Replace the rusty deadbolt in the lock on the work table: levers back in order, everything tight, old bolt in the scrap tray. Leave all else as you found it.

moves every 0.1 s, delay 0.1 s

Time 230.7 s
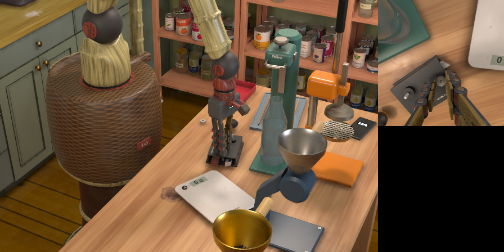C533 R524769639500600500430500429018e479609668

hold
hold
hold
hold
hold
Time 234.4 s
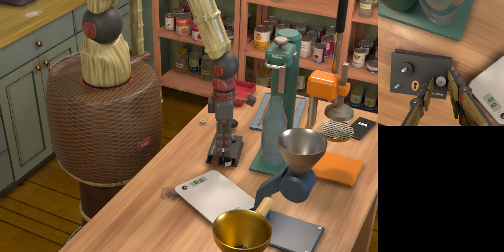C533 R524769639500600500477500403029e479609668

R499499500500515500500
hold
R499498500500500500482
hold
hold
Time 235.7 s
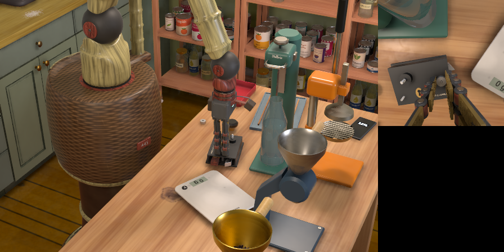C533 R524769639500600500469500405018e479609668

R499498500499443500500
R499498500499441500500
R499498500500441500500
R499498500500441500500
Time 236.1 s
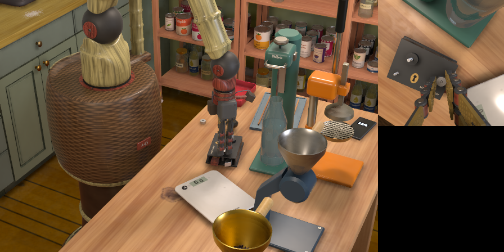C533 R524769639500600500545500411018e479609668

R499498500500440500500
R499498500500440500500
R499498500500441500500
R499498500499441500500
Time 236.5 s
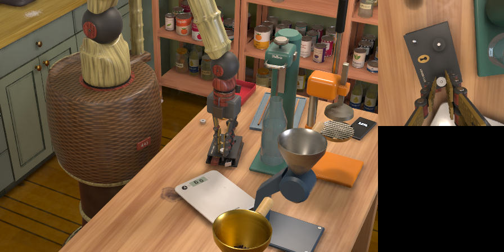C533 R524769639500600500597500474018e479609668

R499498500499440500500
R499498501500440500500
R499498501500441501500
R499498500500441501500
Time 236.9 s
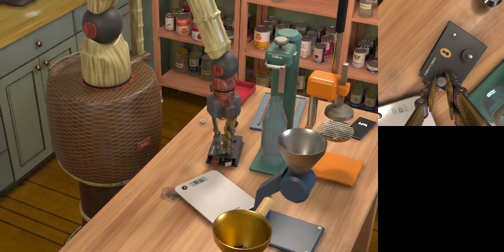C533 R524769639500600500584500554018e479609668

R498498500500440500500
R498498500500440500500
R498498500499441500500
R498498500499441500500
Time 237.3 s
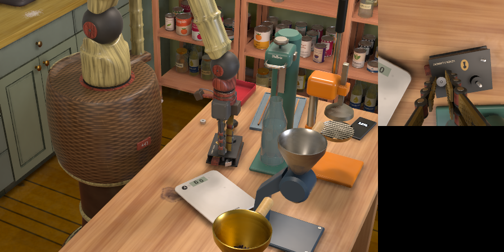C533 R524769639500600500516500599018e479609668

R498498501499440500500
R498499500499440501500
R498499500499440501500
R498498500500441500500
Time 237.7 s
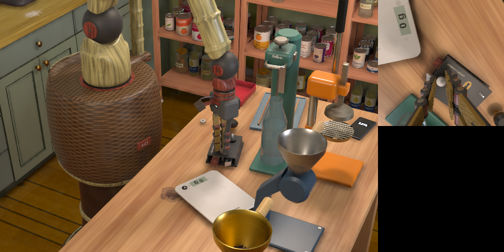C533 R524769639500600500437500578018e479609668

R498498500500441500500
R498498500500441500500
R499497500499440500500
R499497500499440500500
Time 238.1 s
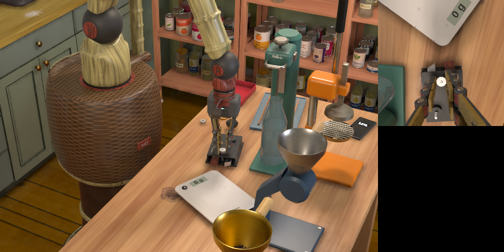C533 R524769639500600500400500506018e479609668

R499497500499441500500
R499497500500445500500
R499497499500464500500
R499498499500485500500
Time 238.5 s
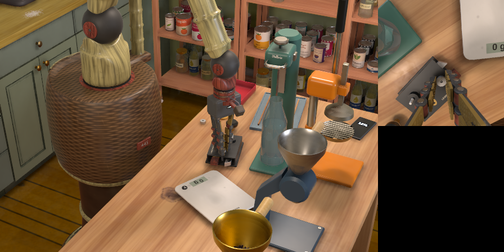C533 R524768639500600500426500433018e479608668

hold
R499498500
hold
R499494500
R498489500
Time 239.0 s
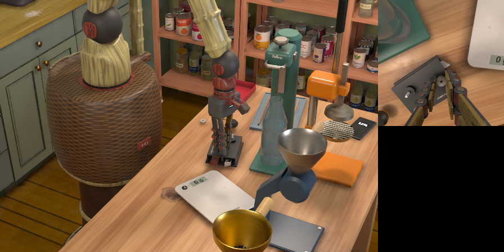C533 R524768639500600500430500429018e479608668

R498484500
R497482501
R490481508500501500500
R481483517500503500500
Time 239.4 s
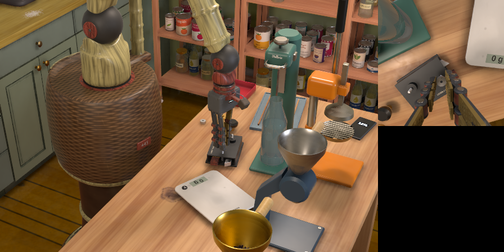C533 R524762640500600500430500429018e474604671

R470488527500504500500
R464496533500505500500
R465508532501506500500
R469519527501507501500
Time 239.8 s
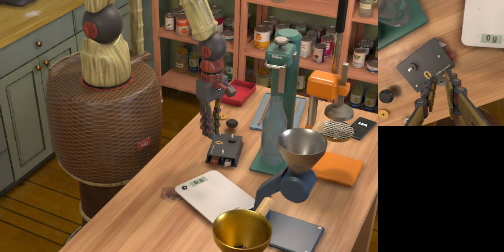C533 R512759651501600499425500433018e465599679

R479527518501507501500
R488530510501506500500
R494528504500505500500
R497524502500504500500
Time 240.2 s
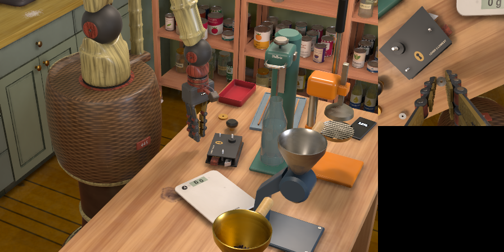C533 R504770657500600500420500440018e471605676

R498517501500503499500
R498511501
R498505500
hold
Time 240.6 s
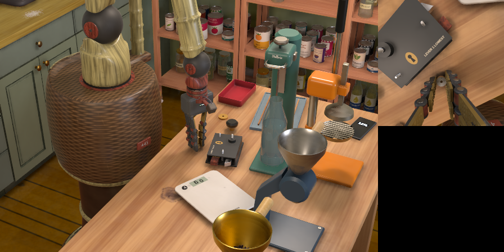C533 R504777658500600500418500443018e475609674

hold
R499500500500500500513
hold
hold
hold
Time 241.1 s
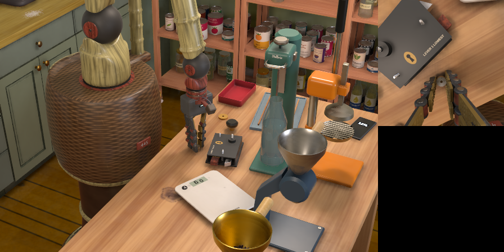C533 R504778658500600500418500443018e476609674

hold
hold
hold
hold
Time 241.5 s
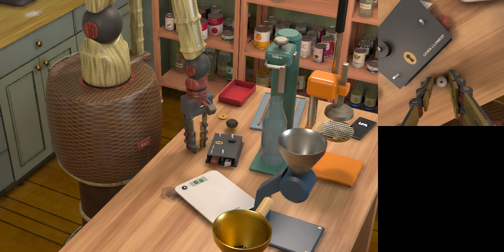C533 R504778658500600500418500443031e476609674

R499490499
R500481499500501500540
R501471499500507500540
R503466499500515500540
R515463495500524500540
